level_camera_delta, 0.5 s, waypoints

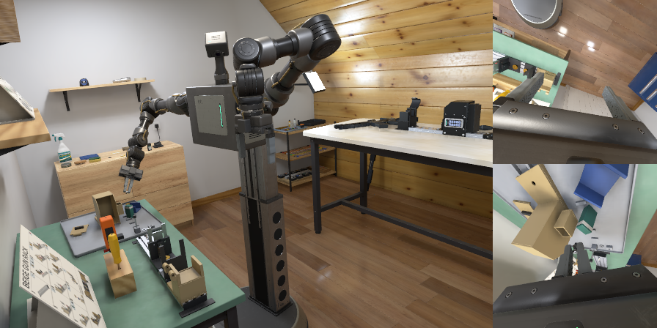R -657 536 1631, -12 73 -68, 83 45 33, 10. L 5 245 952, 0 100 0, 67 0 -75, 110. Base. Camera 1527, -2 27 96, 100 9 0

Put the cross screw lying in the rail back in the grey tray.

R416552585494561460490 L500500500 B500500500
